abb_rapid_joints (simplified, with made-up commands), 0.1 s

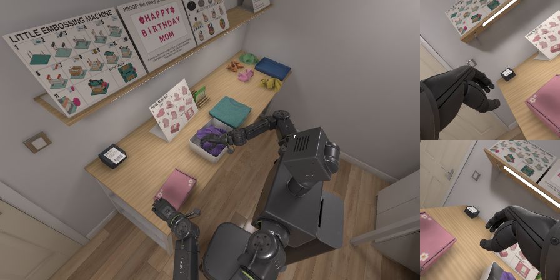R joints 41 72 -57 139 18 -53 72, 472 -187 308, 37 20 -91, 90 15 40, 25, tips 12 21 105, 18 58 105, 4 58 105, -11 58 103, -23 60 91. L joints 54 76 -69 139 18 -48 77, 474 194 317, 39 -22 -90, -89 16 -42, 24, tips 13 -21 104, 18 -57 105, 3 -58 105, -11 -58 103, -23 -60 92. Torso joints 890. Base. Camera 247 429 1169, 20 -60 -77, -89 -45 12
T_ROB_R: MoveAbsJ [41.4,71.9,-56.9,138.9,18.5,-53.4,72.2], v10, fine, tool0;
T_ROB_R: g_MoveTo 24.6;
T_ROB_R: Set_thumb [12.2,20.6,104.7];
T_ROB_R: Set_index [17.8,57.9,105.4];
T_ROB_R: Set_middle [3.7,57.7,104.9];
T_ROB_R: Set_ring [-10.8,58.0,102.6];
T_ROB_R: Set_little [-23.3,59.5,91.4];
T_ROB_L: MoveAbsJ [53.9,76.0,-69.4,138.6,18.1,-48.3,76.6], v10, fine, tool0;
T_ROB_L: g_MoveTo 24.3;
T_ROB_L: Set_thumb [12.8,-20.7,104.4];
T_ROB_L: Set_index [17.6,-57.5,105.1];
T_ROB_L: Set_middle [3.2,-57.9,105.4];
T_ROB_L: Set_ring [-10.5,-58.2,102.5];
T_ROB_L: Set_little [-22.9,-59.7,91.5];
Set_torso [890.0];
Set_base [0.0,0.0,0.0];

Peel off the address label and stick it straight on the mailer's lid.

T_ROB_R: MoveAbsJ [41.5,71.8,-56.9,138.6,18.6,-53.2,72.0], v20, fine, tool0;
T_ROB_R: Set_thumb [12.3,20.6,104.7];
T_ROB_R: Set_index [17.8,58.6,105.6];
T_ROB_R: Set_little [-23.3,59.4,91.4];
T_ROB_L: MoveAbsJ [54.0,75.6,-69.4,138.2,18.2,-48.3,76.4], v20, fine, tool0;
T_ROB_L: g_MoveTo 24.4;
T_ROB_L: Set_thumb [13.0,-20.5,104.4];
T_ROB_L: Set_index [17.6,-57.5,105.0];
T_ROB_L: Set_middle [3.2,-57.3,104.6];
T_ROB_L: Set_little [-22.9,-59.6,91.5];
Set_base [3.3,0.0,-0.8];
